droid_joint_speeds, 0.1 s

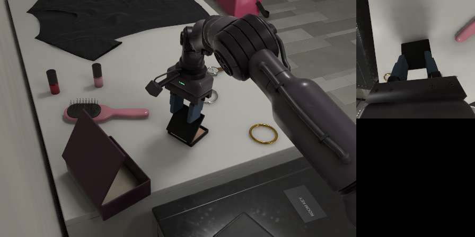R joints -13 68 -29 61 37 62 45, 535 10 84, -4 9 -99, 90 44 0, 41. Camera -86 320 668, 68 -32 -66, -40 -92 3

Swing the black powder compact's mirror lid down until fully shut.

[0.21, 0.30, 0.04, -0.33, 0.01, -0.01, -0.06, 0.57]
